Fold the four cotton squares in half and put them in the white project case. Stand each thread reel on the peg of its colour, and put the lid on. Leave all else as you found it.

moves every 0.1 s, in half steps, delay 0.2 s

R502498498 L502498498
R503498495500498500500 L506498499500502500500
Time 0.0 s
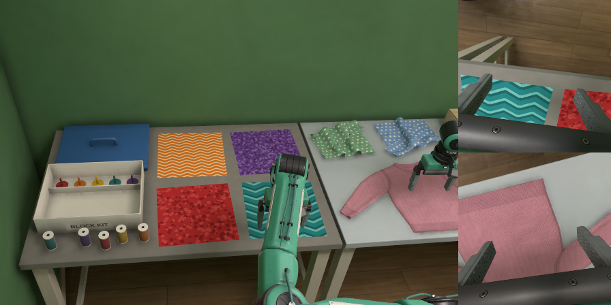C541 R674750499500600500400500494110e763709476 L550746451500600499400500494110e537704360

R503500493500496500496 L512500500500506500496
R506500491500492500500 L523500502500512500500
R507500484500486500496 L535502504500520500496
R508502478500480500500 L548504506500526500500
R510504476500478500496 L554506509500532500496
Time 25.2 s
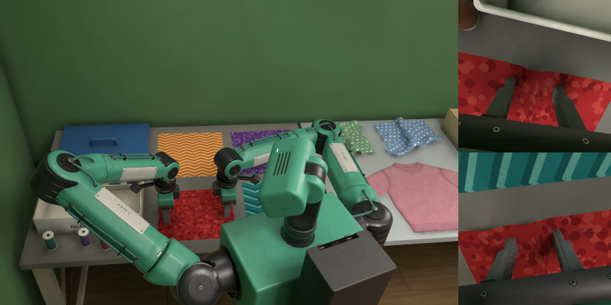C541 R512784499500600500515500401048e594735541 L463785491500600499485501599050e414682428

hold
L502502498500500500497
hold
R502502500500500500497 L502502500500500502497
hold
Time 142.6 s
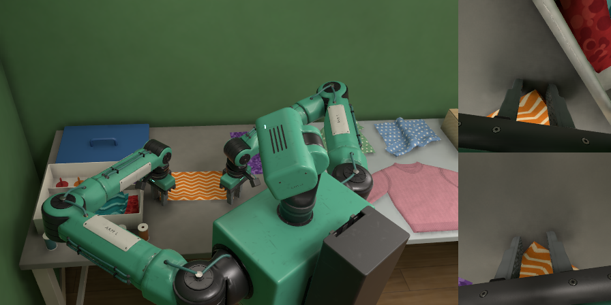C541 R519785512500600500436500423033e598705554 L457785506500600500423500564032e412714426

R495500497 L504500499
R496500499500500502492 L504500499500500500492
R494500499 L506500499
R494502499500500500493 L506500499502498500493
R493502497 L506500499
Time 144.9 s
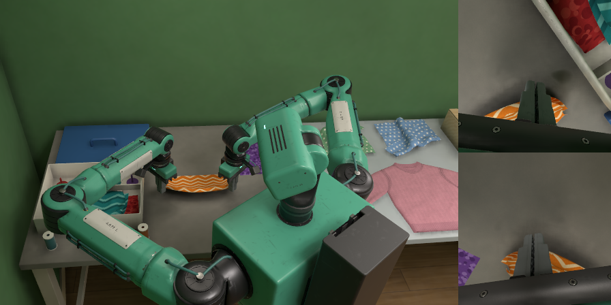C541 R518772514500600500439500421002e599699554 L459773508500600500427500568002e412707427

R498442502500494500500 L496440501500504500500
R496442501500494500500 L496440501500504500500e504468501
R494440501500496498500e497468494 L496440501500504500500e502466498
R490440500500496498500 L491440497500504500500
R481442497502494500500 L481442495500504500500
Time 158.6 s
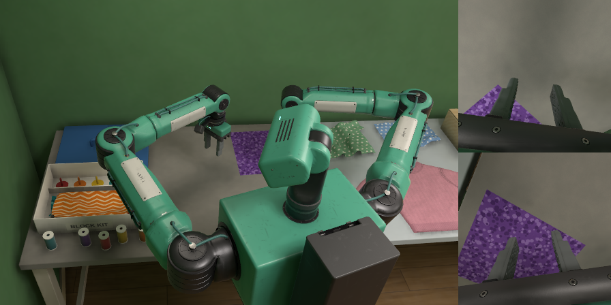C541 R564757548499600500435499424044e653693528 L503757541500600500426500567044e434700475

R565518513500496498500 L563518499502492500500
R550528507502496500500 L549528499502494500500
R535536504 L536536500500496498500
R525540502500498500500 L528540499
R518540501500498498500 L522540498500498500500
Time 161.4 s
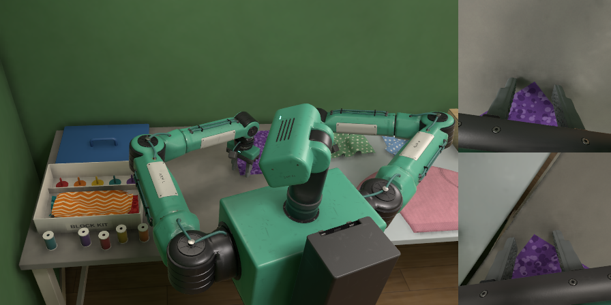C541 R588782552500600500440500420048e671705517 L527783542500600500420500560048e453714485

R500508498 L500510498
R498506498 L498506498
R498504498 L497504496
hold
hold
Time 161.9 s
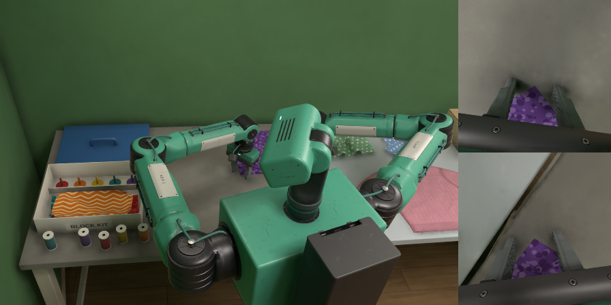C541 R588785552500600500440500420048e671706517 L527785542500600500420500560048e453716485

R500504498500500500492 L500502498500500500492
R500502498500500502484 L500502498500500500484
R498502498
R497502496500500500500 L498502498500500502500
hold
hold
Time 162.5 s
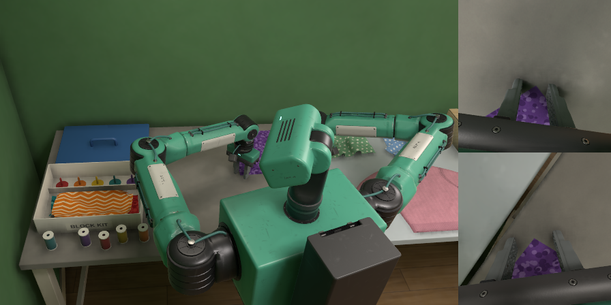C541 R588785552500600500440500420048e671706517 L527785542501600500420501560033e453716485

R498502498
R498502500500500500492 L498502498500500502491
R498502498
R496502499500500502491 L498502500500500500492
R493502497 L500502502
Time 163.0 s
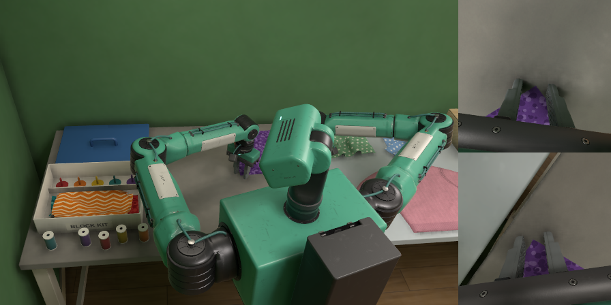C541 R588785552500600500440500420024e670706518 L527785542500600500420500560024e454716485

R493502497500500500494 L502500502502500502493e509492505
R491502497e489492508 L506500501
R491502497500500502495e493492505 L506502499500500500495
R491502497500500502495 L504502499
R493502497 L502502500
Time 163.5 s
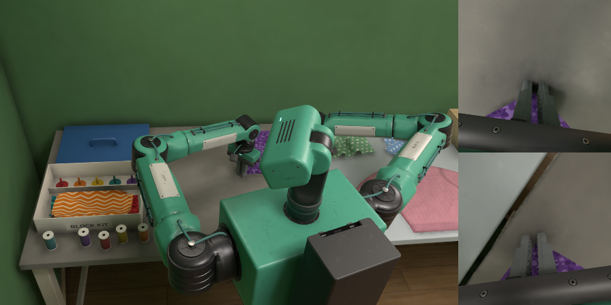C541 R587785552500600500440500420009e670706518 L528785542499600500420500560009e455715486

hold
hold
hold
R495498497500498502500 L502498498502502500500
R497494492500494502500 L501492496502504500500
R498484486500492500500 L500482488500506500500
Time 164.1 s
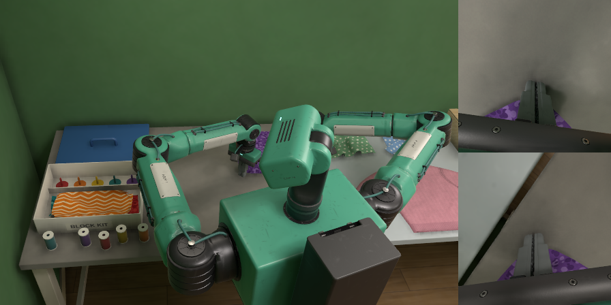C541 R586785552500600500440500420001e669705518 L528785542499600499420500560002e455715486

R501474482502488500500 L498474480500510500500
R499468474502482500500 L497470472500518500500
R500466467500476500500 L496466466500524500500
R502466463500472500500 L495466462500526500500
R501466459500472500500 L495466460500528500500
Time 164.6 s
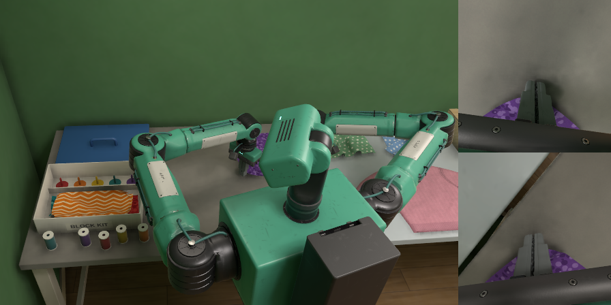C541 R586780548500600500448500414001e671704517 L528781538499600500426500567002e452712485

R499464460500472500500 L497464458500530500500
R497464462500470500500 L495464458500530500500
R497464462500470500500 L495464460498530500500
R497464460500472498500 L495464462498528500500
R497464460500472498500 L495464462500528500500e482476489
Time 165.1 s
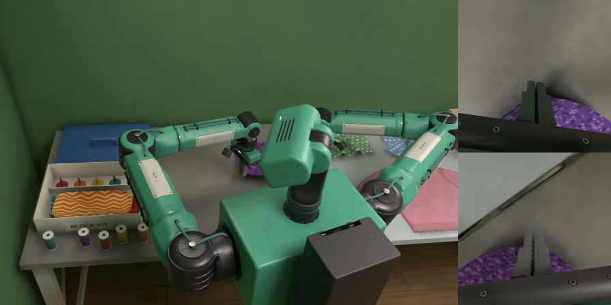C541 R586771538499600500474500403001e675703513 L527771528499600501447499585002e446707482

R497462462500472500500 L493464461500528500500
R495462462500474500500 L495462460498528500500
R496462464500474500500 L495462462498526500500
R495462470498478500500 L495460470500520500500
R495462481500484500500e494482501 L495462481500516500500
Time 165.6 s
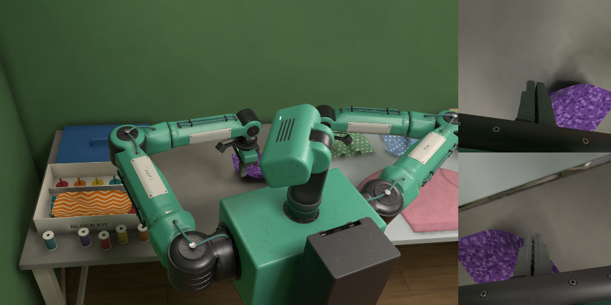C541 R585761528500600501500501400001e677700511 L526761518499600500472500596002e441701479

R494466499500490498500 L494466499500510500500
R491472518500494500500 L491472518500506500500
R492482534 L492484534
R492492544 L493492542
R493498540 L493498540
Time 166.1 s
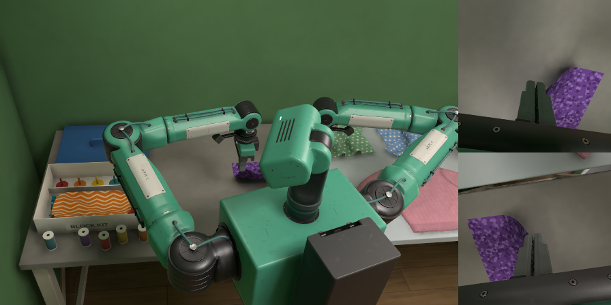C541 R584752526499600500515500401001e676696512 L524752516499600500485500599002e439697477

R493500532 L493500532
R495498519 L495500517
L497498507
hold
R500498498
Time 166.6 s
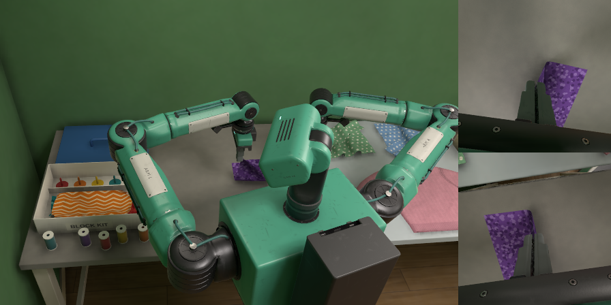C541 R582751536499600500515500401001e673696514 L523751526499600500485500599002e442697479

hold
hold
hold
R498498498 L498498500
R499502504 L497502509e507496503
R499506514500502498500 L499506516500502500500
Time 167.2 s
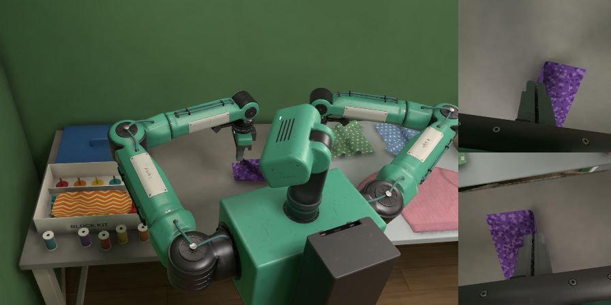C541 R582751536499600500515500401001e673696514 L523751526499600500485500599002e442697479

R500510522500504500500 L499510527500504500500
R499512531500504500500e491498508 L496514537500504500500
R500514533500504500500e491496508 L497516541500504500500
R498514533 L497514541502504500500
R496516533502502500500 L497516539
